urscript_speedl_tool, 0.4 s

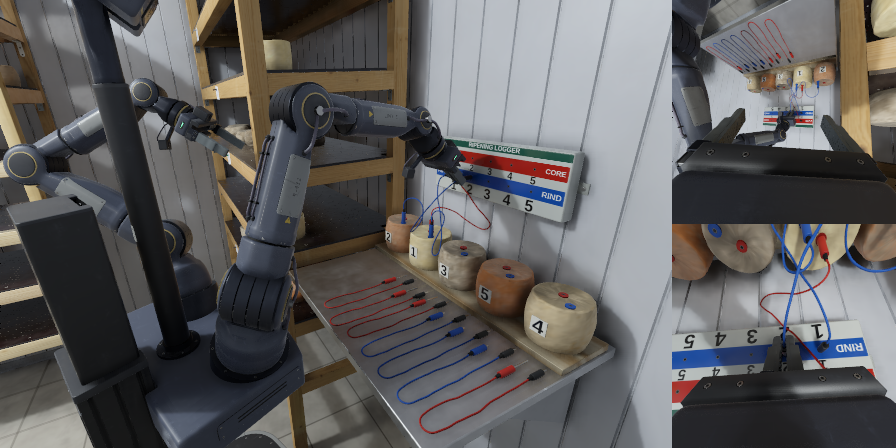R 321 231 897, 64 70 31, -43 0 90, 6. L -267 112 861, 82 58 -5, 6 0 100, 110. Base. Camera 1404, -2 36 93, 100 5 0

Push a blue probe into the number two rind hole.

speedl(in_tool([0.001, 0.000, -0.003, 0.00, -0.01, 0.00]), a=5) # right
rq_move(213) # right
speedl(in_tool([0.000, -0.001, -0.001, 0.00, 0.00, 0.00]), a=5) # left
rq_move(0) # left
set_base([-0.002, 0.001, -0.001])
